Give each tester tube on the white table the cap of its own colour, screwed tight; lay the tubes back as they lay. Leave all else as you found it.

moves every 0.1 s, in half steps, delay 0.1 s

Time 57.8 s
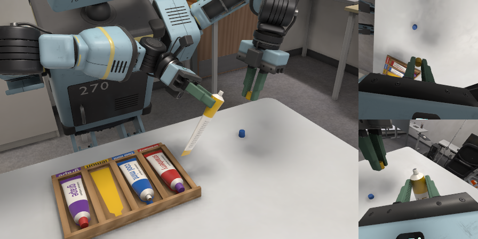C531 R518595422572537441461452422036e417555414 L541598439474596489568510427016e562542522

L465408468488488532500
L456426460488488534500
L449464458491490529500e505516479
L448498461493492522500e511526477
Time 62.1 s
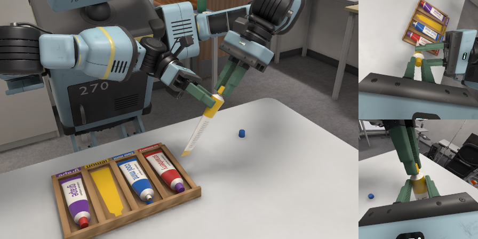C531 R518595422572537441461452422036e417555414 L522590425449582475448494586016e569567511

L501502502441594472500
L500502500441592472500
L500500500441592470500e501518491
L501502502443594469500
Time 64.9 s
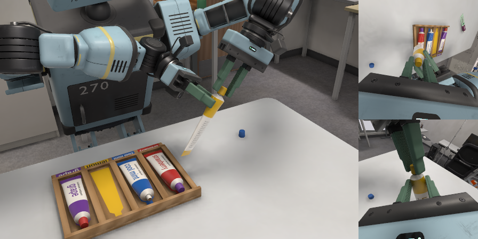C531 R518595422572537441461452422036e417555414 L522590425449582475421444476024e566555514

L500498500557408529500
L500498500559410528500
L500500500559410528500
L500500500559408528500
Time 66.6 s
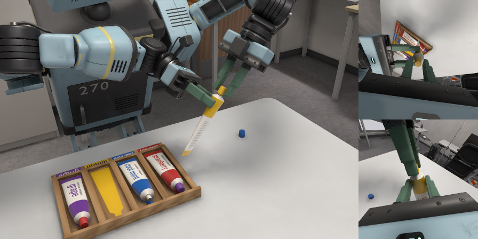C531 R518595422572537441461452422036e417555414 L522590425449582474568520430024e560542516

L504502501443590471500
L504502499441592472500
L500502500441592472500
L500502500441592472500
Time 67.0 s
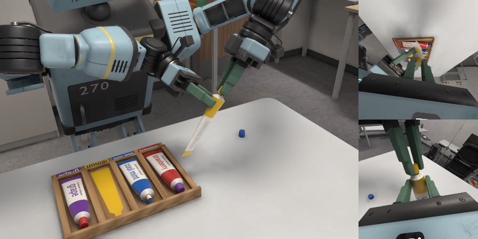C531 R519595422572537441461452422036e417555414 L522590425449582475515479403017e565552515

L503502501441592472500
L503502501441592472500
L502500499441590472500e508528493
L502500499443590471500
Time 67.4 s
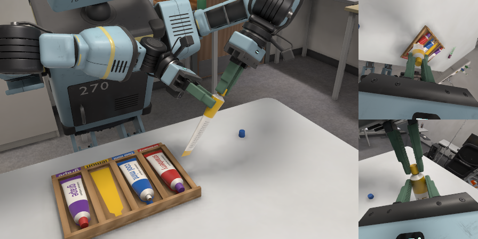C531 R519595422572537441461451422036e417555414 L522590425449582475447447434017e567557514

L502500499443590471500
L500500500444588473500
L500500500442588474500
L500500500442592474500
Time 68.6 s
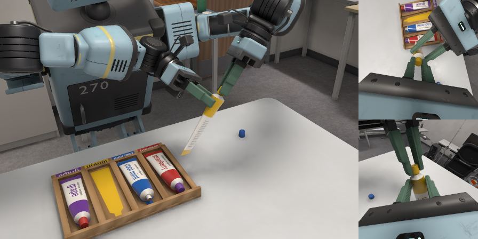C531 R518594422572537441461452422036e417554414 L522590425450582474498529596017e569569510

L499500503443592471500
L501500502443592471500e501522491
L501502502443594471500
L501502502446590472500
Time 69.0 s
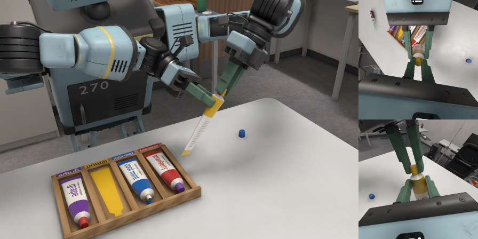C531 R518595423572537441461452421036e417555414 L522590425449582474562556555017e570573509

L501500502460566478500
L501500502481534488510e500490500
Re498496501 L501502502512484504508e500472511
L501502502540440518500
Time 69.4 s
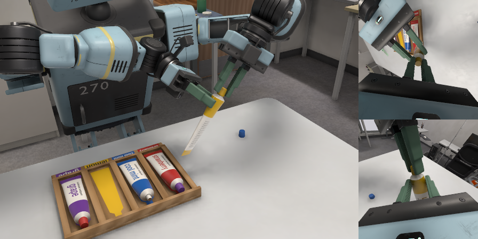C531 R518595423572537442461452421036e417555414 L522590425449582474584554502017e569574508

L499500503555416525500
L498496501556410527500
L500500500556410527500
L500500500556412527500
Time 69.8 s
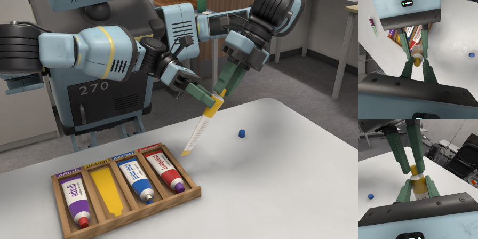C531 R518595422572537441461452422036e417554414 L522590425449582474557555561025e569568510

L500500500556412527500
L500500500556412527500
L498500501556412527500
L500498500554414528500e497486503
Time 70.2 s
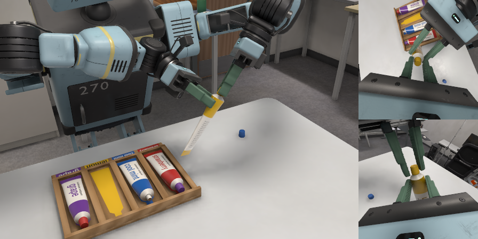C531 R518595422572537441461452422036e417554414 L522591425449582475495526596025e568564512

L500498500554414528500e498494501
L500502500556412527500
L498500501556410527500
L498498501556410527500
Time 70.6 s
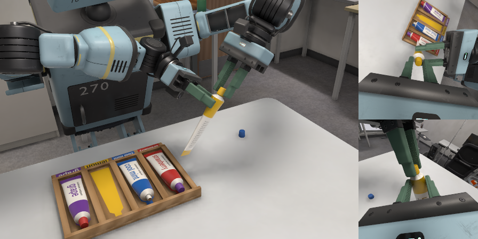C531 R518595422572537441461452422036e417555414 L522591425449582475435483574025e568561513

L500500500557412529500
L500500500557412529500e494482502
L500500500556410527500
L500500500556410527500
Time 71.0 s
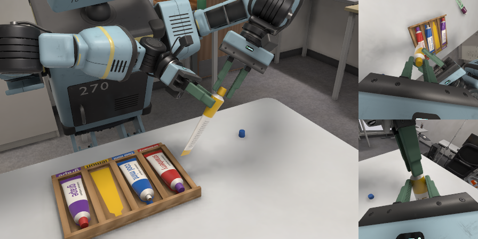C531 R518594422572537441461452422036e417554414 L522590425449582475414449507025e566556514

L498498501556412527500
L500498500557412529500
L500500500556410527500e491478503
L500500500556412527500
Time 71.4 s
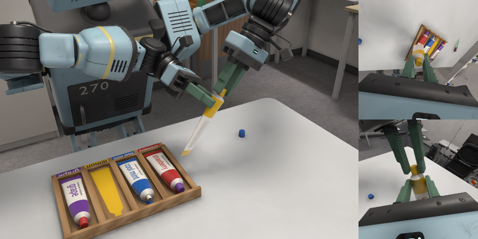C531 R518595422572537441461452422036e417554414 L522590425449582475446446435025e564550515

L498500501541434522500e494488502
L500500500525460512500e502504499
L500500500512482504500
hold
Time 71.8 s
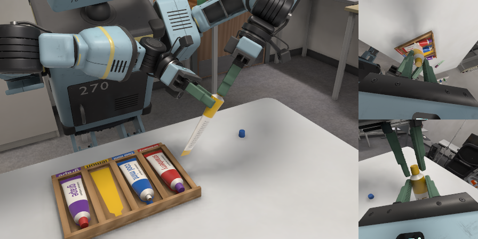C531 R518595422572537441461452422036e417554414 L522590425449582475493467406025e563548515

hold
hold
L500500500477536489484
L501500502454572478500
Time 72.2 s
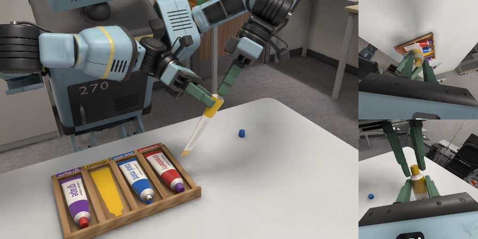C531 R518595422572537441461452422036e417554414 L522590425449582475493467406025e563548515

L501502502444588473500
L501502502444590473500
L500502500444588473500
L500500500444588473500e511530494
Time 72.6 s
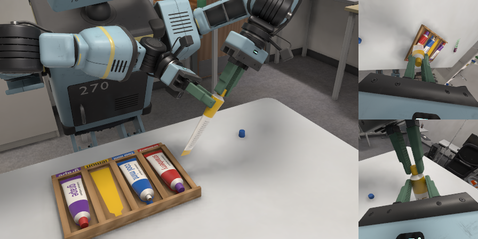C531 R518595422572537441461452422036e417554414 L522590425449582475434444450017e566553514

L501500502446590472500
L501502502446586474500
L500500500515474507500
hold
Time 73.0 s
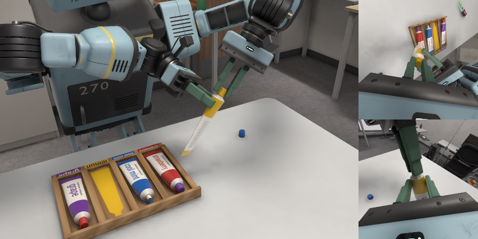C531 R518595422571537440460451422036e417554415 L522591425448582475414450513017e567558513

hold
hold
hold
L500500500482530490500
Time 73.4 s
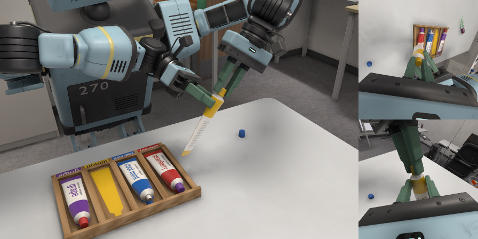C531 R518595422572537441461452422036e416554414 L522590425449582474419444481017e567556514

L500500500464558481500
R499498503498500501500 L500500500464558481500
L500500500472542486500
R501500502 L500500500485524493500
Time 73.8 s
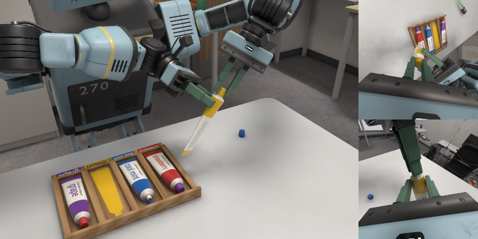C531 R518595422571537440460451423036e417554414 L522590425449582475414453520017e567558513

hold
L498500501497504499500
hold
hold
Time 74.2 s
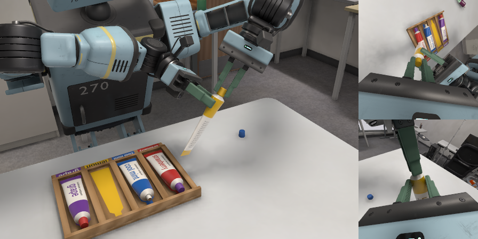C531 R518595422571537440460451423036e417554415 L522590425449582474415456528017e567559513

L500500500500502500514
hold
R500498500503498501500
hold
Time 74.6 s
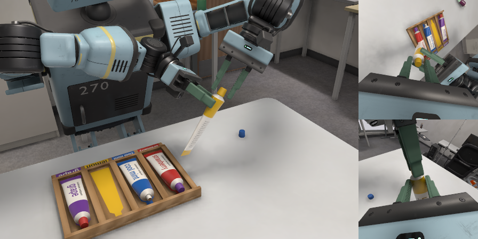C531 R518595422572537441461451422036e417554415 L522590425449582475415456529031e567559513

L501498502
L508486506
R498500501497500499500 L518470510e503500508
L531450517
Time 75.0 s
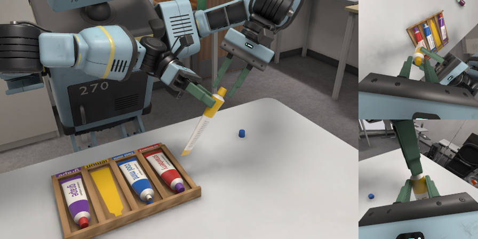C531 R518594422572538441461452422036e417554414 L523588426449582475415456529031e567558513

R497500499501502502500 L541438520
R485500486510508505500 L540440518
R470502475517514507500 L531452515505496502500
R457506462525520510500 L518474509525464512500
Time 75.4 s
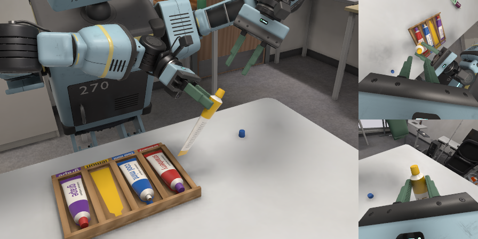C531 R516595420569541440459455421036e416554414 L531576430449582475415456529031e567556516

R451506458527522512500 L505492502546430522500
R449508458530522513500 L500498500556412527500
R448510461530522513500 L498500501559410528500e493482505
R448514459530524513500 L500500500559408528500
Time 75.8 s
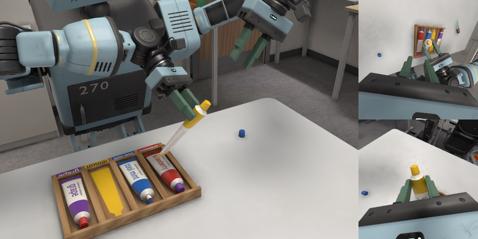C531 R506597412555560441450468420036e409554411 L532574430448582475424443469031e566552517

R447516457529524511500 L499500498560408528500
R446518460529522511500 L497498499559410528500
R444522462530522513500 L498500501558410526500
R445526464528524514500 L501500502558408526500e491480505
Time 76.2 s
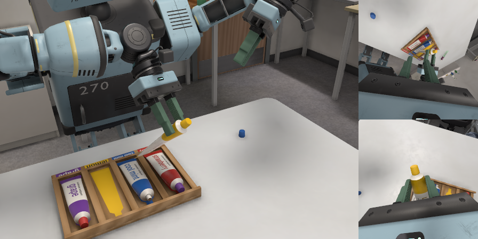C531 R494601403539576448438480424036e401556407 L532574430448582475478459412031e564547519

R443528465528524514500 L501502502555414525500
R441530465530522513500 L506514517537442510500
R442532467530522513500 L510526535521470493500
R443536471530524513500 L517542554517482481500
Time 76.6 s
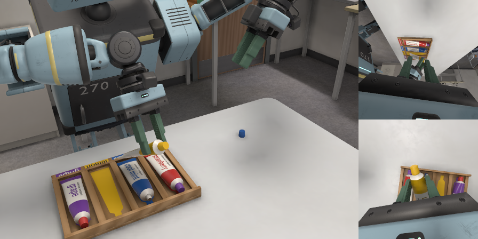C531 R482607396524589462427490432036e394560404 L533576433451584476530490405031e562543521

R444540473530524513500 L520556563517482477500
R445542475530522513500 L519572561519480474500
R443544477530522513500 L518586551520480474500
R444544479530524513500 L516596539519480474500e504506511
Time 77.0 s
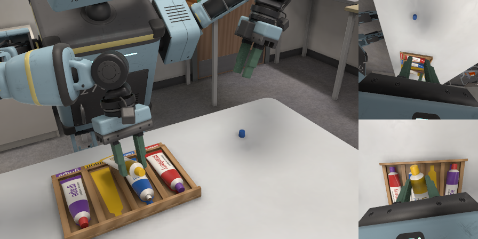C531 R470616390510597480417497444036e388565401 L537589445469593482542496409031e563543531

R448548480530522513500 L513600531519482476500e503506497
R461556484523516511500 L511604526517482477500e500502483
R473558490515512507500 L510604522517482477500
R486546496 L509604520516484480500
